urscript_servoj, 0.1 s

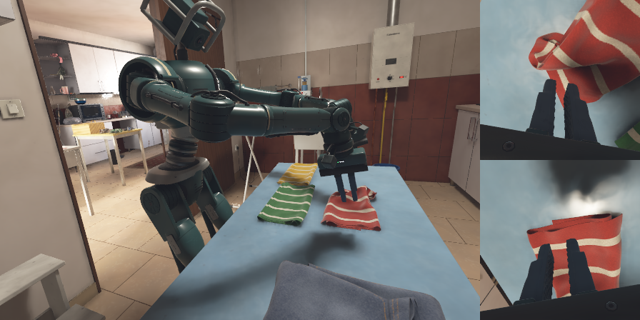R joints 75 26 -85 73 -109 73 -41, 587 -122 899, 21 8 -97, -98 1 -21, 16. L joints 76 21 -86 69 67 -75 -14, 603 110 907, 26 0 -97, -87 -43 -23, 11. Torso joints 434. Base. Camera 574 -763 1172, -40 88 -25, 91 40 -8
servoj([1.3063, 0.4495, -1.4883, 1.2809, -1.8970, 1.2728, -0.7132]) # right
rq_move(218) # right
servoj([1.3300, 0.3613, -1.5000, 1.2098, 1.1627, -1.3130, -0.2383]) # left
rq_move(230) # left
set_torso([0.434])
set_base([0.000, 0.000, 0.0000])

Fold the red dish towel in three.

servoj([1.3070, 0.4507, -1.4872, 1.2797, -1.8915, 1.2773, -0.7181]) # right
servoj([1.3332, 0.3608, -1.5012, 1.2102, 1.1651, -1.3199, -0.2494]) # left
